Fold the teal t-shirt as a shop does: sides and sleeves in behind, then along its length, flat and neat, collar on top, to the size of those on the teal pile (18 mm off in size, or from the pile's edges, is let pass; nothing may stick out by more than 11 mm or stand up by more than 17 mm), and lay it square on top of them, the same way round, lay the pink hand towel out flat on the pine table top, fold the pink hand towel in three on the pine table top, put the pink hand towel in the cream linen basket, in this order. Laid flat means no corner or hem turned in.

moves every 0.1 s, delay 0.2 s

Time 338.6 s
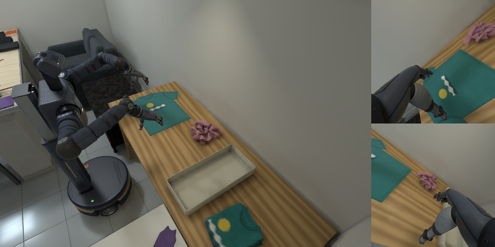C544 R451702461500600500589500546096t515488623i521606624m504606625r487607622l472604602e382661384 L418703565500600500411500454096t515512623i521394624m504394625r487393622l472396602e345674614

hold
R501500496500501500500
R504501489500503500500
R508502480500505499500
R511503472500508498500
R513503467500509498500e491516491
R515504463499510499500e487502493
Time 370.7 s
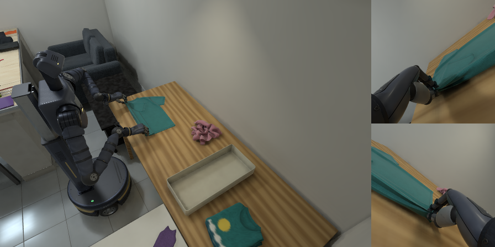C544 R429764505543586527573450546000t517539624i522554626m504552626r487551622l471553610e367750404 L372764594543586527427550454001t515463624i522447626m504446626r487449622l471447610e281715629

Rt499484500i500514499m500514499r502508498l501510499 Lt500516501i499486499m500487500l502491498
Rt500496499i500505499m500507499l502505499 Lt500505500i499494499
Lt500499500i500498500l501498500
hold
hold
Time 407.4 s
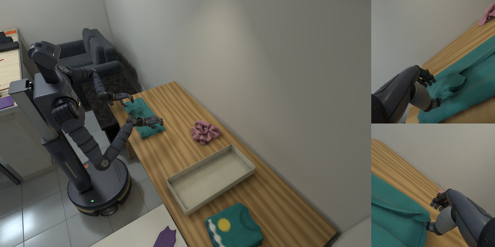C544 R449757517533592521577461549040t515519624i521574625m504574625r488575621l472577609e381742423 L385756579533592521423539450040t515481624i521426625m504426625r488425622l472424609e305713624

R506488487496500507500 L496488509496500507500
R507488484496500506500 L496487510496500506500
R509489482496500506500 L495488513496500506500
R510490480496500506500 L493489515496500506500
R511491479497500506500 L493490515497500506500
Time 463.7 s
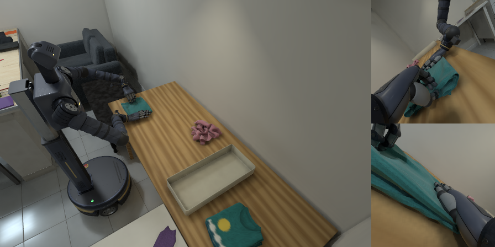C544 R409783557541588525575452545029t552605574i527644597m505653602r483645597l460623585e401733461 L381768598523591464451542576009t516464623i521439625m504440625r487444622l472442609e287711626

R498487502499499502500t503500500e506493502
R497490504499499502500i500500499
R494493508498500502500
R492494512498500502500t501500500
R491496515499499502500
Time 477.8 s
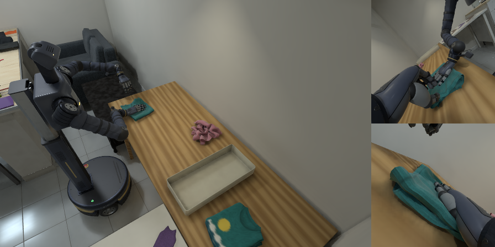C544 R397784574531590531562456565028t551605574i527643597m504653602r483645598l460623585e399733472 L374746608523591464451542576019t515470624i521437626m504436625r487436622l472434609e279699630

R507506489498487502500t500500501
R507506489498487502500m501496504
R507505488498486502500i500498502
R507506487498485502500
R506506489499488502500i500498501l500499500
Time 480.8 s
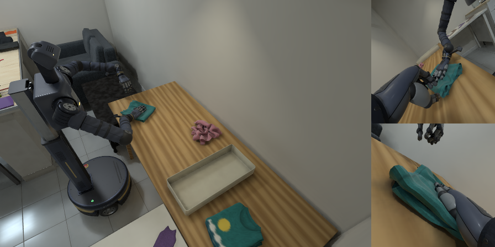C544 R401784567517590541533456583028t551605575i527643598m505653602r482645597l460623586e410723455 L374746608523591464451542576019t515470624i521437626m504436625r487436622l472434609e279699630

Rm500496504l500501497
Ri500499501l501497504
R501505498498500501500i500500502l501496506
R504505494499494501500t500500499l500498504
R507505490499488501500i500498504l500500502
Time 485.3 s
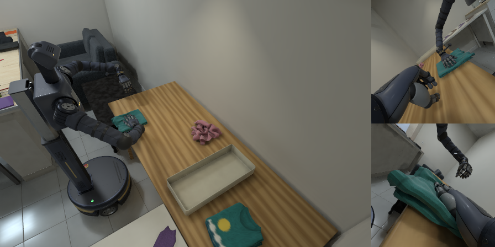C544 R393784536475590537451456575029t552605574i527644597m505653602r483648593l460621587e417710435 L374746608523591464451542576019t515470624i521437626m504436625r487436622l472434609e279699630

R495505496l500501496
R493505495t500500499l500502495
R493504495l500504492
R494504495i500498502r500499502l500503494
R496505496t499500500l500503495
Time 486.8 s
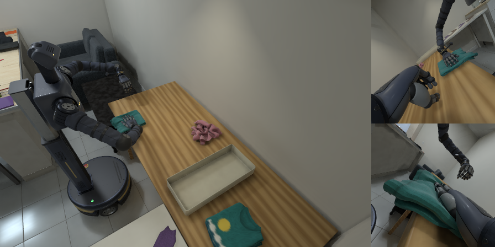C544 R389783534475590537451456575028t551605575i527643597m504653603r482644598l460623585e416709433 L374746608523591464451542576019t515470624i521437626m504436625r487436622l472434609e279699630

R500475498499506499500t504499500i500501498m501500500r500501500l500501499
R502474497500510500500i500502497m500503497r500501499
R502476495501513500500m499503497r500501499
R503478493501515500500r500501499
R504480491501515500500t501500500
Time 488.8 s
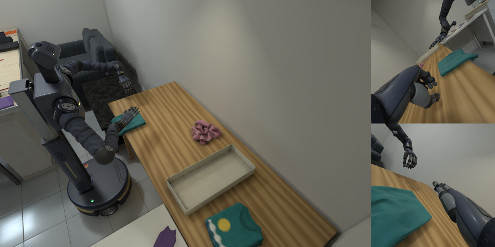C544 R402748518519583552528445578029t556604574i527643597m504653602r482645597l461623586e405694400 L374746608523591464451542576019t515470624i521437626m504436625r487436622l472434609e279698630

R500500500500501500500t499500500
hold
hold
B497500500
B487500500
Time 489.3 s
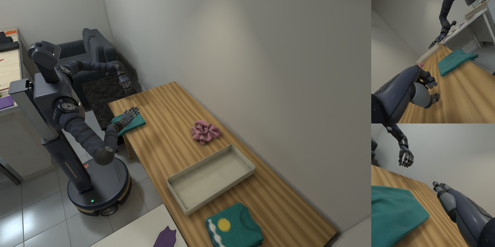C544 R403748517521583552531444577030t555604574i527643597m504653602r482645597l461623586e404694400 L374746608523591464451542576019t515470624i521437626m504436625r487436622l472434609e279699630

B473500500
B459500500
B449500500
B444500500
B444500500
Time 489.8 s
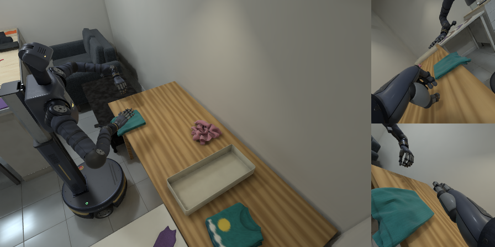C544 R391748511521583552531444577030t555604574i527643597m504653602r482645597l461623586e395694395 L362746602523591464451542576019t515470624i521437626m504436625r487436622l472434609e269699625

B448500500
B456500500
B468500500
B483500500
hold
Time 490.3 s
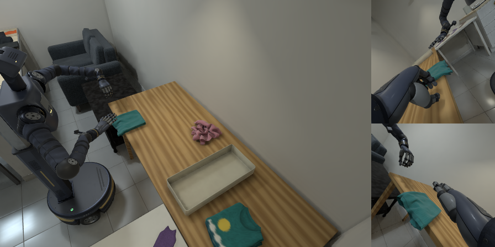C544 R366747497521583552531444577030t555604574i527643597m504653602r482645597l461623586e369694381 L337745589523591465451542576019t515470624i521437626m504436625r487436622l472434609e244699611

hold
hold
hold
hold
Rt503498501i499498502
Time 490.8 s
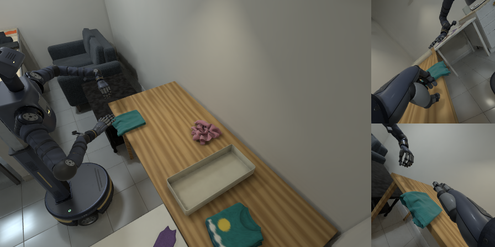C544 R364748497521583552531444577030t555604574i527643597m504653602r482645597l461623586e365694379 L336746588523591464451542576019t515470624i521437626m504436625r487436622l472434609e240699609

Rt519481512i498490511m500494506r500498503
Rt522453530i496482517m500481515r502489511l501497503
Rt500425544i495469523m500468519r503481516l505493508
Rt456410539i496476516m500468515r504473517l509487513
Rt445429521i498483509m500476508r503479512l509486513
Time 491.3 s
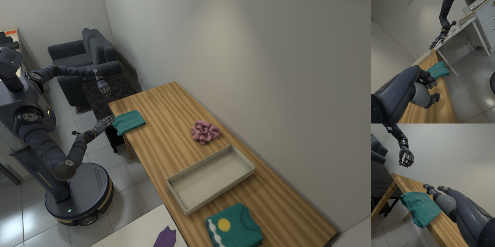C544 R364748497521583552531444577046t576574594i524630610m504640613r484638605l461621587e365694379 L335746588523591464451542576019t515470624i521437626m504436625r487436622l472434609e240699609

Rt458459504i499491504m500484503r502483508l506490508
Rt482481497r501489504l503494504
Rt492493498
Rt494506500i500492501m500491500r500489501l501493504 L499499499500499500500t500508500i500492500m500492500r500492500l500492500
R500500499501501500500t495505501i500494501m500499500r500493500l501496503 L499498498500496501500t500517500i500483500m500485500r500486500l500485500
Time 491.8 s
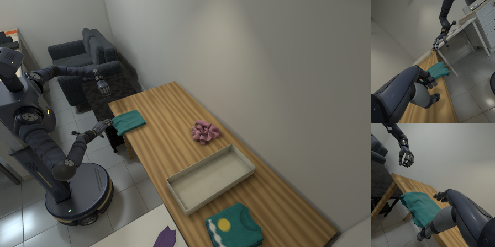C544 R364748497521583552531444577096t521489624i521606624m504607625r487608621l471605602e365694379 L335746588523591464451542576019t515470624i521437626m504436625r487436622l472434609e240699609

R499501499502502499500t498513503i500493502m500494501r500491500l501494504 L498497496501493501500t500523500i500476499m500482500r500479500l500477499
R499501499502502498500t499504500i500497500m500496500r500498500l500501499 L496496494502491502500t500524500i500476500m500480501r500476500l499478497
R499501499503502498500i500496500r500496500l500497502 L495495492502489503500m500482500r500484500l501486497
R499502498504502499500m500496500l500500501 L496495491502487503500i500493500r500490499l501494498
R499503498504503499500t500506500i500498500m500497500l500497502 L496496491502487503500m500495499
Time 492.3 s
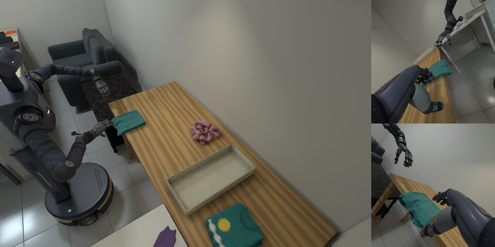C544 R364748496524581553532441575083t515500626i521596626m504599625r487598622l472599605e365695379 L334744586524592469441539571070t515496625i521409626m504413626r487410622l471408608e235695610

R499503498503503498500t501521501i500490501m500492500 L496496491502487503500l500499500
R498503499503503498500t500504500i500498500m500499500 L497497491502486503500
R499503499503503498500t500493499i500503499 L497498490502486503500
R499503499504503498500i500506499 L497497490502486503500
R499504499504503498500 L498498490502486503500
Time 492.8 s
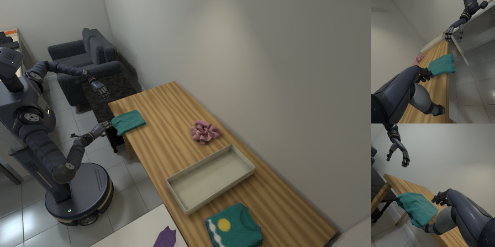C544 R363749496529577557534436569067t516509625i521590626m505593625r488595622l472597606e363699379 L332743581525595479422532554081t515501624i521405626m504405625r487404621l472404607e227687609

R499504499503503498500 L498499490502486503500
R499504499503503498500 L498499489502486503500
R498504499503503498500 L499499489502487503500
R498504499504502498500 L499499490502487503500
R499504499504502499500 L500499490501486503500
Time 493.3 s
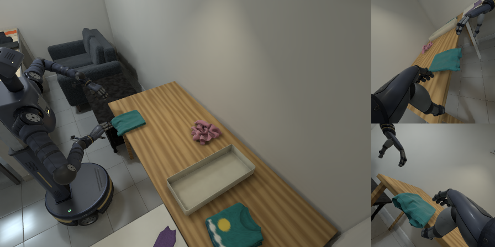C544 R363751495535571560535430562081t515499624i521595625m504595625r488595622l472597606e362703380 L331742576524597490409526532081t515501624i521405626m504405625r487404621l473405607e223683608

R499504499504503498500 L500499490501486502500
R499505499504504497500 L500500491500488498500
R498506500505504496500 L500502492497492492500
R498506500505504495500 L500504491494495488500
R498506499506504495500 L499506490493497487500
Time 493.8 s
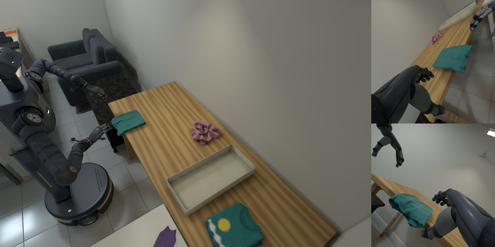C544 R363754495542565564535424554081t515499624i521595625m504595625r488595622l472597606e360708381 L331742571525597496404525510081t515501624i521405626m504405625r487404621l473405607e224685608

R498506500506503495500 L500508490494497488500
R498507500506503495500 L500510489494496488500
R499508500506504495500 L501512488493496487500
R498508500506504495500 L501513488493497487500
R498507500506504495500 L501513489494497488500
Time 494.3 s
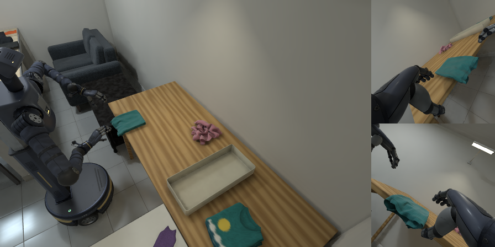C544 R362757495552552567531415542081t515499624i521595625m504595625r488595622l472597606e358716385 L332746565548587487412548499081t515501624i521405626m504405625r487404621l473405607e221688607

R498508500506504495500 L502513488494496488500e487541480
R498508501506504495500 L502514487494496487500e484546473
R498508501505504495500 L501515488494496487500
R499508500505504495500 L502516489494496488500e489540469
R499509500506504495500 L502516488494496488500e496532475
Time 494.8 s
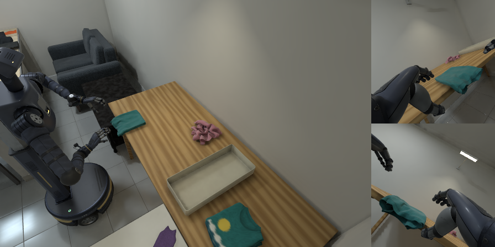C544 R361761495562539568525408530081t515499624i521595625m504595625r488595622l472597606e355725390 L333753558568571481427567487081t515501624i521405626m504405625r487404621l473405607e215708597

R499509501506504495500 L502515487494496488500
R498509501506504495500 L502514487494496487500
R498508501506504495500e496513515 L502513488495497487500
R499508501505503495500e496512515 L502512488497498488500
R499508502505503494500 L502511488501499488500
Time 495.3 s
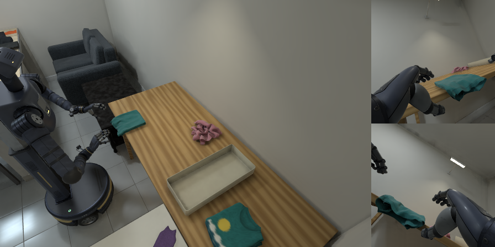C544 R361765495570524567517403517081t515499624i521595625m504595625r488595622l472597606e351733397 L335760551584550481446580473081t515501624i521405626m504405625r487404621l473405607e213725584

R499508502505503494500 L502511488505500488500
R499508502505503494500 L502511488507500488500
R499508502505503494500 L502511488508500488500
R499508502505502493500 L502511489508500488500e519514493
R499509502505502493500 L502511489507500488500e523512497
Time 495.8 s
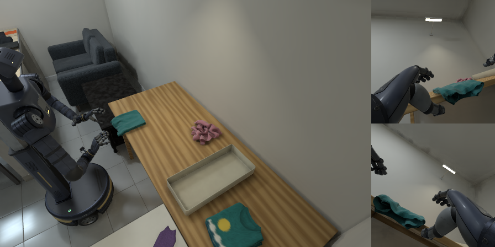C544 R360769496576509565507400506081t515499624i521595625m504595625r488595622l472597606e348739404 L336766544594530484467592478081t515501624i521405626m504405625r487404621l473405607e220735577

R499509502505503494500e486512513 L503511489507500489500e524511496
R499508503505503494500e484512512 L503511489508501489500e525511495
R498508503504503494500e485511514 L503511489508501488500e526511494
R499508503505503493500e486511516 L503511489507500488500e528511492
R499509503505503493500e485511518 L503511489507500488500e528510492
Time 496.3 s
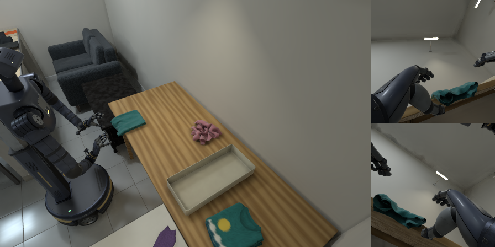C544 R360773497579493561494400496081t515499624i521595625m504595625r488595622l472597606e341746412 L338771538599510487489599493081t515501624i521405626m504405625r487404621l473405607e232742574

R499509503505502494500e485510520 L503510489508500488500e529509491
R499508503505502494500e485509521 L504510490508500489500e530508489
R499508504505503494500e484508524 L504511490508500489500e530508487
R499507505505503494500e479509524 L503510490507500489500e530507486
R499506504504502494500e471509522 L503508490506500490500e529505486
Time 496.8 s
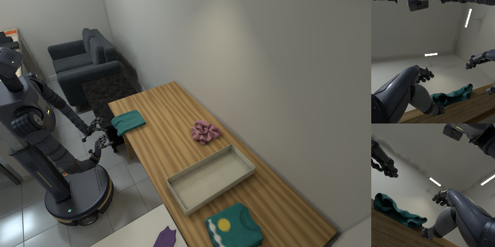C544 R359777499580475555479403486081t515499624i521595625m504595625r488595622l472597606e331753426 L340777532598487487515598510081t515501624i521405626m504405625r487404621l473405607e252749567

R499506502503502495500e469508519 L503507492506500491500e524504487
R499506501502502497500e472506518 L502505495504500494500e517503488
R499504501e481503513 L501503497502500496500e509502492
R499502500e491501506
Re498501501
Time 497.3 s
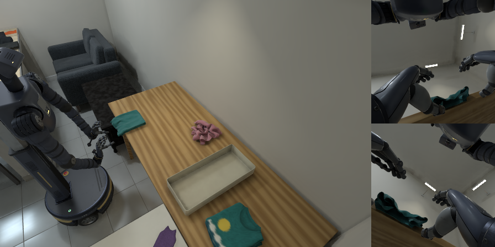C544 R359780500579466551471406482081t515499624i521595625m504595625r488595622l472597606e319756435 L341780528595474485528594518081t515501624i521405626m504405625r487404621l473405607e263751561

hold
hold
hold
R505498500499500502500t500505500i500496500m500496500r500496500l501496501 L502498503499500502500t500496500i500503500m500504500r500505500l500504501
R510495501498500504500i500495500m500495500r500495500l501496502 L505496507498500505500t500495500i500504500m500505500r500506500
R515493501496500506500i500495500r500495500l500498501 L509493511496500507500t500495500i500504500m500505500
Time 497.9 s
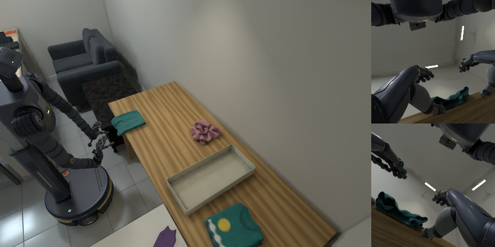C544 R358780500579466551471406482081t515499624i521595625m504595625r488595622l472597606e317756436 L341780528595473485529594518081t515501624i521405626m504405625r487404621l473405607e264751560

R519491503495500508500t500505500i500498500m500499500l500498501 L511492514495500508500i500501500m500501500
R521491506494500510500t500510500i500496500m500498500e511496472 L514491515494500510500t500490500i500505500m500503500
R522491508493500511500t499500500i500499500 L517491516493500511500t500498500i500501500m500501500
R521492509494500509500 L519493514494500509500t500501500i500501500
R518494510495500507500t500495500 L518494512496500506500m500499500
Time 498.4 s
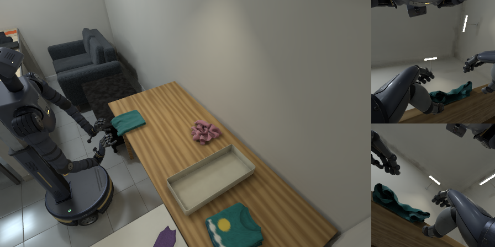C544 R368777502583481553484402489067t515507624i521589625m505590625r488590622l472592608e320755424 L346777534598486487516598510069t515494624i521410626m504410625r487410621l473412610e259748569

R515496509497500505500i500501500 L514496509497500505500t500503500
R510498507498500503500 L510498506498500504500
R505499503 L505499503
hold
hold
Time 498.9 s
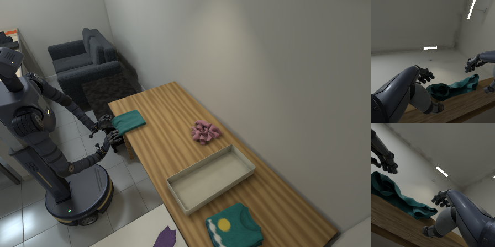C544 R377774507584496554496400498069t515505624i521589625m505589625r488590622l472591608e323754419 L355774540599497487503600502069t515495624i521411626m504411625r487410621l473412610e259745574

hold
R499499500t500505500i500495500m499495500r500495500l500494501 L500499500t500495500i500504500m500505500r500505500l499502500
R500498500 L500498500l499502500
R500497500t500505500i500495500m500495500r500495500l500495500 L500497500i500504500m500505500r500505500l499501499
R500497500t500505500i500495500m500495500r500495500l500496500 L500497500t500496500i500504500m500505500r500505500l499498499
R500497500t500504500i500495500m500495500r500495500l500496500 L500497501t500496500i500504500m500505500r500505500l499497498
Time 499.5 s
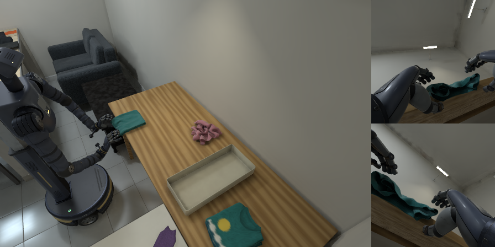C544 R377774507584496554497400498062t515508624i521585625m504585625r488586622l473586610e324754419 L355774541599497487503600502063t515492624i521414626m504414625r487414621l473416611e259745574

R500497500t500504500i500495500m500495500r500495500l500496500 L500496500t500496500i500504500m500505500r500505500l499494498
R500498500t500504500i500495500m500495500r500495500l500496500 Lt500496500i500505500m500505500r500505500l499492498
Rt500504500i500495500m500495500r500495500l500496500 Lt500496500i500505500m500505500r500505500l499492498
Rt500504500i500495500m500495500r500495500l500496500 Lt500496500i500505500m500505500r500505500
Rt500504500i500495500m500495500r500495500l500496500 Lt500496500i500506500m500505500r500505500
